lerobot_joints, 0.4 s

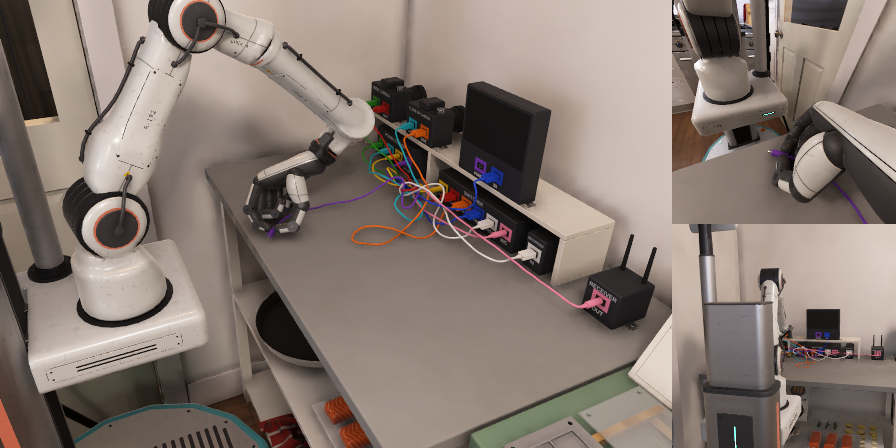R joints -10 26 107 -23 111 -159, 375 72 860, -32 -37 -87, -75 66 -1, 0, tips 25 52 154, 27 78 156, 9 62 99, -14 57 88, -30 56 80. Torso joints 436. Base. Camera 55 -946 1504, 36 78 -51, 91 -42 -1
{"j1.pos": -10.2, "j2.pos": 25.7, "j3.pos": 107.0, "j4.pos": -23.2, "j5.pos": 111.5, "j6.pos": -159.5, "grip.pos": 0, "thumb_x.pos": 25.2, "thumb_y.pos": 52.3, "thumb_z.pos": 153.5, "index_x.pos": 26.7, "index_y.pos": 77.9, "index_z.pos": 155.5, "middle_x.pos": 9.2, "middle_y.pos": 62.0, "middle_z.pos": 98.8, "ring_x.pos": -13.9, "ring_y.pos": 57.4, "ring_z.pos": 88.4, "little_x.pos": -29.7, "little_y.pos": 56.1, "little_z.pos": 79.5, "t1.pos": 436.2, "forward.pos": 0.0, "left.pos": 0.0, "turn_left.pos": 0.0}

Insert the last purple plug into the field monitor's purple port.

{"j1.pos": -10.2, "j2.pos": 23.0, "j3.pos": 106.2, "j4.pos": -25.8, "j5.pos": 116.5, "j6.pos": -161.3, "grip.pos": 0, "thumb_x.pos": 25.9, "thumb_y.pos": 56.3, "thumb_z.pos": 152.6, "index_x.pos": 27.2, "index_y.pos": 74.8, "index_z.pos": 154.7, "middle_x.pos": 9.3, "middle_y.pos": 62.1, "middle_z.pos": 92.2, "ring_x.pos": -13.7, "ring_y.pos": 58.4, "ring_z.pos": 81.9, "little_x.pos": -29.6, "little_y.pos": 57.3, "little_z.pos": 75.2, "t1.pos": 436.4, "forward.pos": 0.0, "left.pos": 0.0, "turn_left.pos": 0.0}
